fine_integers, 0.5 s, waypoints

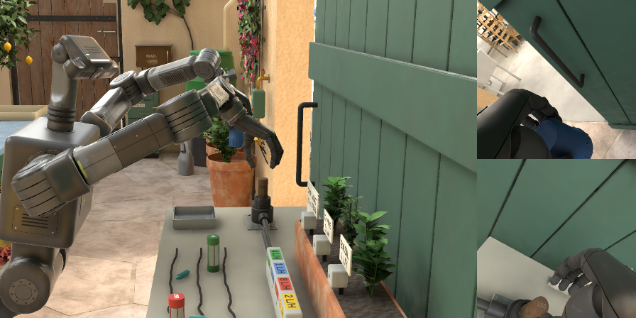R 554 116 168, 8 -2 -100, 98 -17 8, 38, tips 15 20 124, 21 73 126, 4 74 125, -12 74 122, -27 76 109. L 508 411 219, -1 0 -100, -84 -54 0, 40, tips 15 -19 124, 21 -74 125, 4 -74 126, -13 -68 121, -27 -70 109. Base. Camera 369 -1432 548, 8 97 -23, 100 -8 0
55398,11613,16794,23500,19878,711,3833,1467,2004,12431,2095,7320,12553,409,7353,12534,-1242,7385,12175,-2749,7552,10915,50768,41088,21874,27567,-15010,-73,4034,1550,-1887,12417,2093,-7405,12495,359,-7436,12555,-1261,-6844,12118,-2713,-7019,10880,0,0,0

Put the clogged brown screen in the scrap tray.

55418,11356,11550,23621,19807,799,3834,1494,2032,12464,2093,7338,12556,406,7363,12489,-1244,7371,12174,-2745,7547,10917,50773,41106,21875,27565,-15007,-76,2588,1683,-3987,11915,2035,-6236,12288,432,-6528,12267,-1263,-6839,12121,-2703,-7016,10881,-8,11,-3
